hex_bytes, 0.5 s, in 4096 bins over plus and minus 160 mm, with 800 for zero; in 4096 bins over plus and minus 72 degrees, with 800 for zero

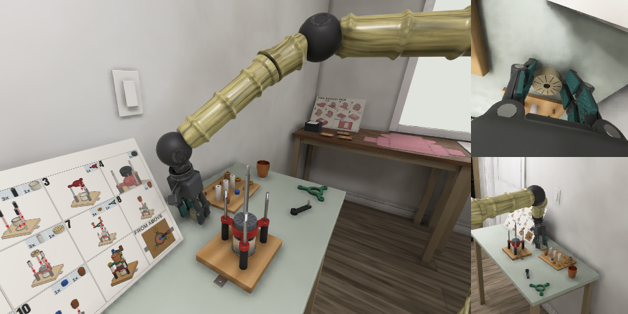R -114 396 564, 14 96 24, -87 0 49, 55. Base. Camera 423, 1 35 94, 100 -3 0

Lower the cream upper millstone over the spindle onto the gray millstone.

7397E25397F78027E4909800800800
